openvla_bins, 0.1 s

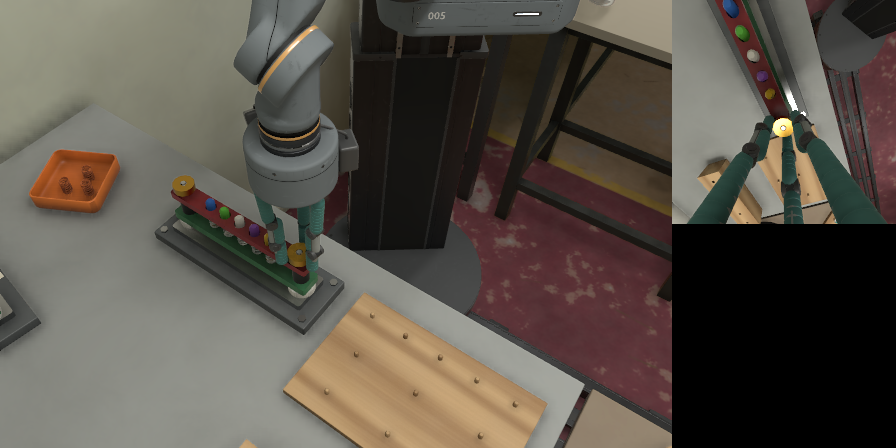R -47 35 788, 0 64 77, 26 -74 61, 31. Base. Camera 737, 0 -64 -77

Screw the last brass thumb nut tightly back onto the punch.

128 128 128 128 157 163 41 128 128 128
